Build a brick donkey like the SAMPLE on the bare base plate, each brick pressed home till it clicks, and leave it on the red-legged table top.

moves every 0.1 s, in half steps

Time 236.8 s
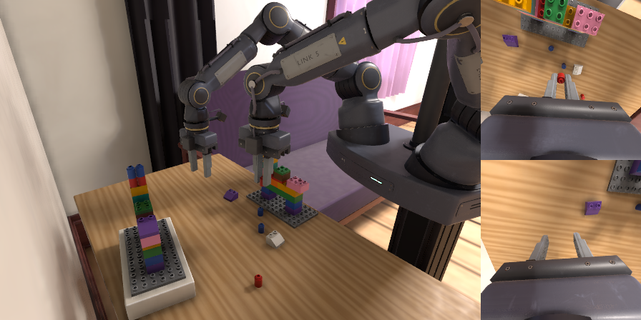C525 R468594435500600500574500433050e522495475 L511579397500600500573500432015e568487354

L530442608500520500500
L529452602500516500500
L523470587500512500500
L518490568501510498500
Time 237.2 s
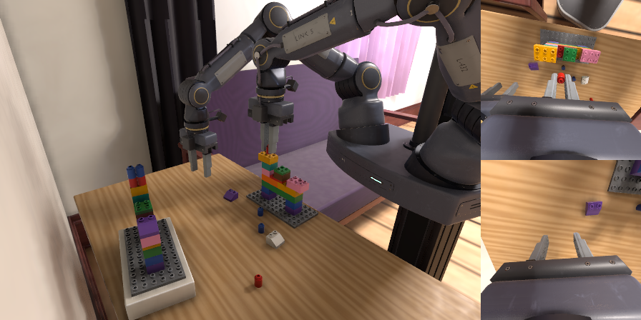C525 R468594435500600500574500433050e522494475 L516569418500600499564500423015e566483364

L513512545
L508524523502502501500
L503522506
L502514501
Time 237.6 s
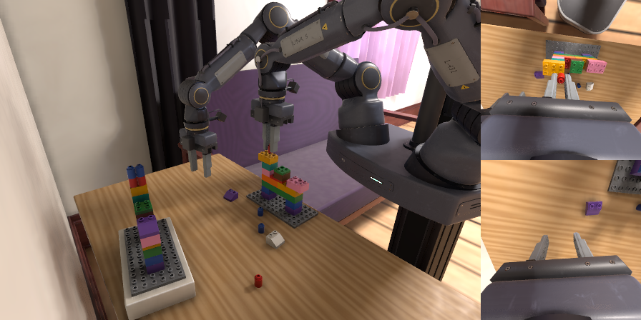C525 R468594435500600500574500433050e522494475 L518572424500600500562500422015e563485367

hold
hold
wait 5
L503500499
L500502500
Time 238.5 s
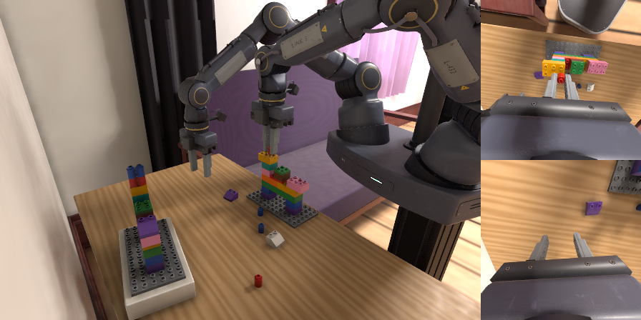C525 R468594435500600500574500433050e522494475 L518574424500600500562500422015e563485367

L500506500
L500508500
L503510499
L503510499
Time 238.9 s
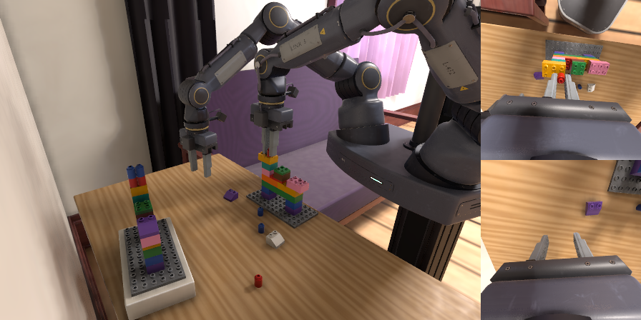C525 R468594435500600500574500433050e522494475 L517575424500600500562500422015e562486368

L503510499
L503512499
hold
L503510499
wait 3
L503506499500500500510
L503502499500500500506
L503500499
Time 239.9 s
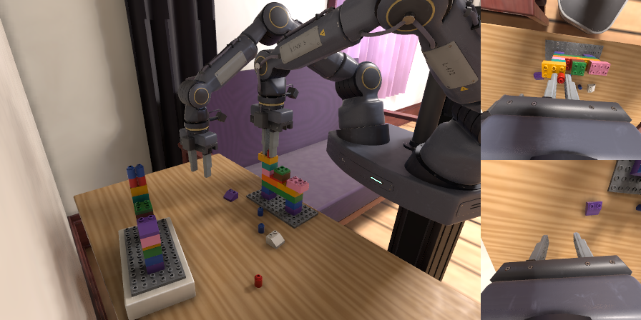C525 R468595435500600500574500433050e522495475 L517576424500600500562500422015e562486368

hold
hold
hold
hold
L503496499
